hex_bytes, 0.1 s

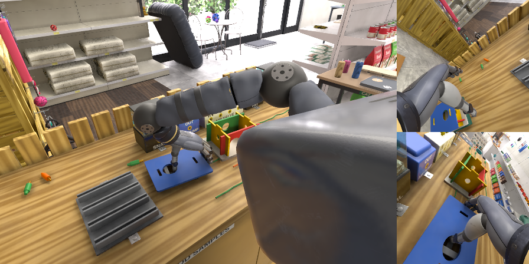R -41 476 547, 0 100 0, 89 0 46, 86, tips 16 -1 125, 21 101 126, 4 100 125, -13 99 122, -28 97 106. L -452 251 282, 0 100 0, 57 0 -82, 96, tips 15 12 123, 21 -106 124, 4 -106 125, -13 -107 122, -28 -104 102. Camera 501, -2 56 83, 100 3 0

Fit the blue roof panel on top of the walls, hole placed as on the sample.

80180276080080080042B8008008008008008008008008008008008008017FE80E800800800800800800000800800800800800800800800800800800800800800800
